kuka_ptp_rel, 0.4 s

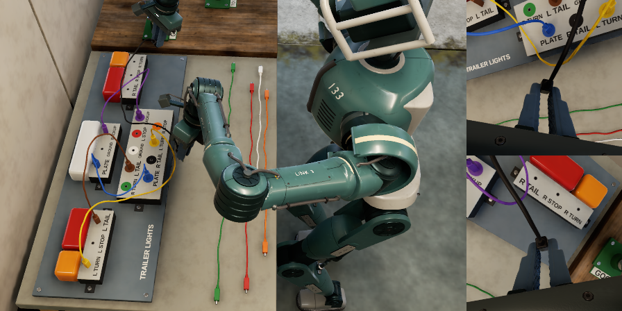R joints 107 48 -108 82 95 -72 -14, 587 -297 192, 27 3 -96, 71 -68 18, 12. L joints 110 27 -106 108 86 -83 50, 469 98 189, 30 13 -94, -46 -84 -27, 12. Torso joints 373. Base. Camera 314 802 1214, 2 -56 -83, -100 -5 0

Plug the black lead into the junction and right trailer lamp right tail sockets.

R: PTP_REL {A1 -6.24, A2 -4.50, A3 4.42, A4 -7.88, A5 1.77, A6 11.64, A7 5.30}
R: GRIP(0.0)
L: PTP_REL {A1 -3.23, A2 -3.41, A3 0.62, A4 -1.39, A5 -10.74, A6 6.13, A7 18.03}
L: GRIP(0.0)
